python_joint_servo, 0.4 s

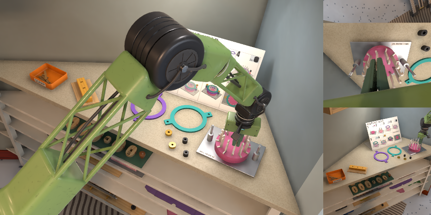R joints 14 45 90 0 45 -41, 913 -210 97, 0 0 -100, -46 89 0, 4. Torso joints 618. Camera 142 -465 1004, 56 44 -70, 66 -75 5
arm.servo_j([0.241, 0.787, 1.572, 0.000, 0.786, -0.715])
arm.gripper.move(0.004)
torso.move(0.618)

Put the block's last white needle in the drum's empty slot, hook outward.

arm.servo_j([0.241, 0.797, 1.577, -0.002, 0.770, -0.713])
arm.gripper.move(0.000)
